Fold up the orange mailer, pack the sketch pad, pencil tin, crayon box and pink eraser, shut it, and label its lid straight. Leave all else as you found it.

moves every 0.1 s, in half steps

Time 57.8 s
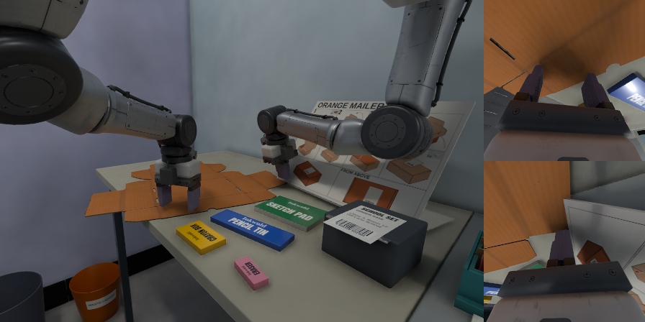C513 R535556432523597504584478549000e574513368 L462561390500600499597500474067e442489315

R544506413489498490500 L472510519500448500500
R545506415489498490500 L487522507
R546508414487498489500e558494459 L500522500
R544506419487498491500e560494466 L502516501
R529504450
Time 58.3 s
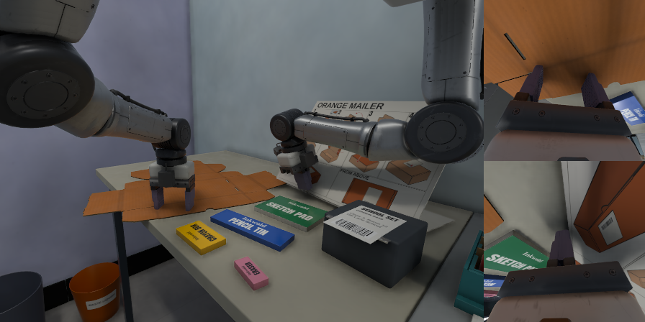C513 R546557411531595496581476553000e587511355 L459563392500600500600500490067e444490316

hold
R500502500
R500502502500500498500
hold
hold
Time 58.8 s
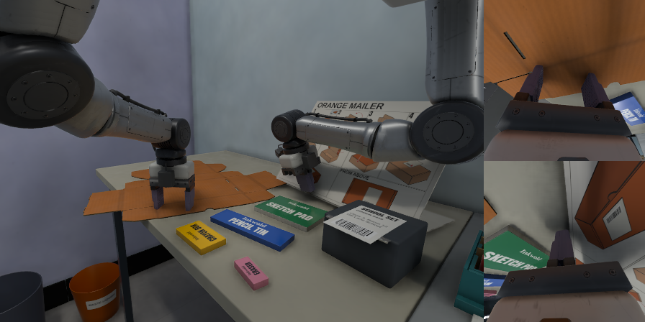C513 R546557410532595495581475553000e588511353 L458563392500600500600500491067e444490317

R502500501
hold
hold
R504502501
hold
hold
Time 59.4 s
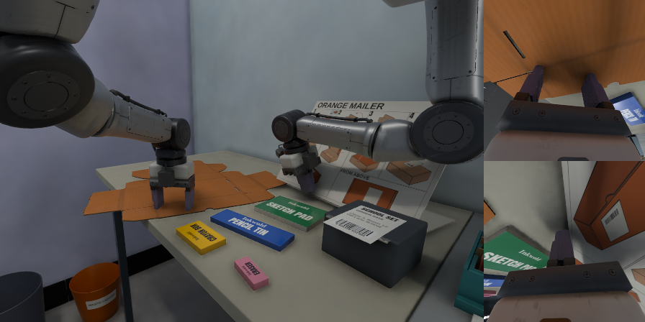C513 R546557410532595495581475553000e588511353 L458563392500600500600500491067e444490317

hold
hold
hold
hold
hold
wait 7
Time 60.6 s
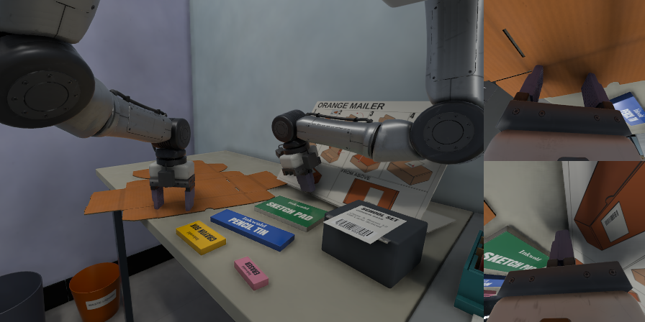C513 R546557410532595495581475553000e588511353 L458563392500600500600500491067e444490317

R510500506 L501518496
R516502513 L499526494
R520502516 L497532495
R520504514 L492538494
R520504514500496500500 L488538493
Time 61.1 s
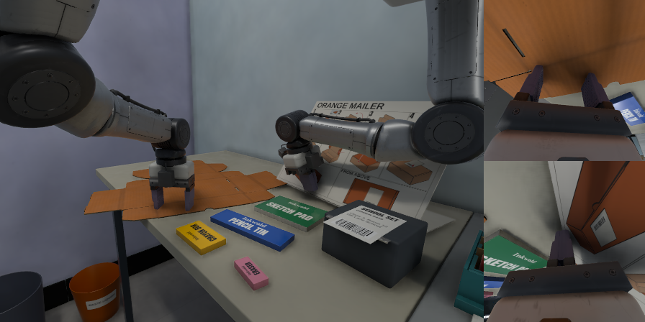C513 R549558412531595495581476554000e590511354 L458563392500600500600500491067e444490317

R527504516500494498500 L483538490
R532504519501492498500 L481538488
R536506520501494496500 L476540487498502500500
R542506520502494493500 L474540486
R504500501500500500500 L505502503500500500500
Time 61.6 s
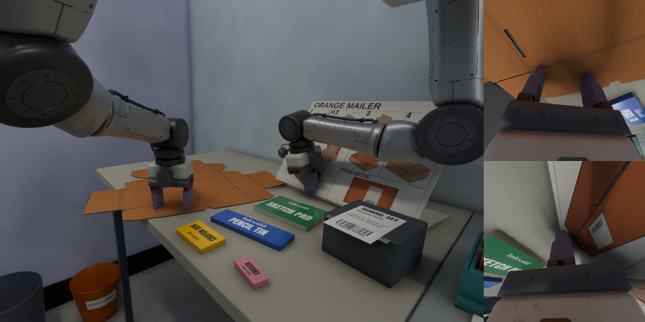C513 R550558415529596497577479560000e593512356 L458563393500600501600500491064e444490317

hold
L514502505501502498497
hold
R500500500
hold
hold
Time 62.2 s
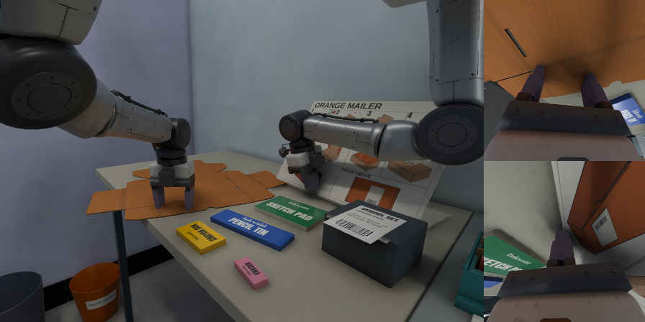C513 R550558414529596496578479559000e592512356 L459563393500600501600500491064e444490317

hold
hold
hold
hold
hold
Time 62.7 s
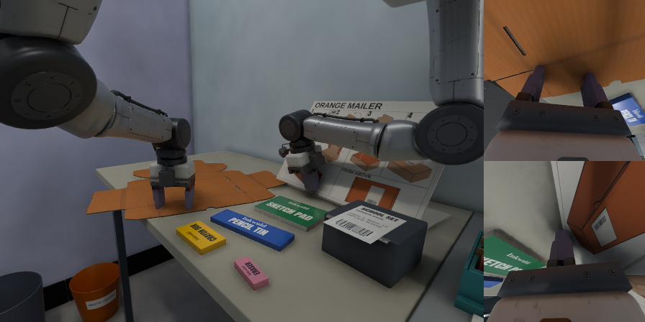C513 R550558414529596497578479559000e592512356 L459563393500600501600500491064e444490317

hold
hold
hold
hold
hold
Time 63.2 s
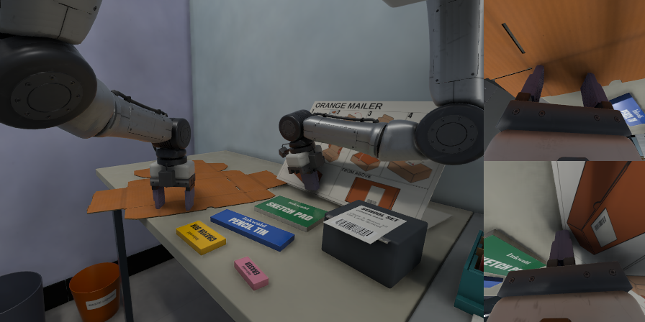C513 R550558414529596497578479559000e592512356 L459563393500600501600500491064e444490317

hold
hold
hold
hold
hold
